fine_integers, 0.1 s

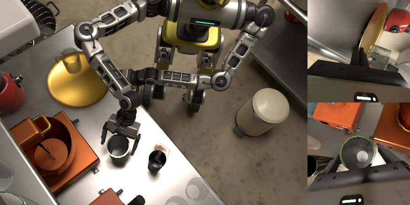R 600 -279 151, 60 -14 -79, -24 -97 -1, 110. L 278 -359 18, 0 -85 -52, 1 -52 85, 4. Camera 852 -208 1277, -37 4 -93, -10 99 8
60046,-27850,15068,28834,-3601,9895,10976,27830,-35886,1838,21207,59,-20,377

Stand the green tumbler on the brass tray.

61114,-28198,13621,28822,-3609,9934,10976,27805,-35796,1445,21306,90,-68,525
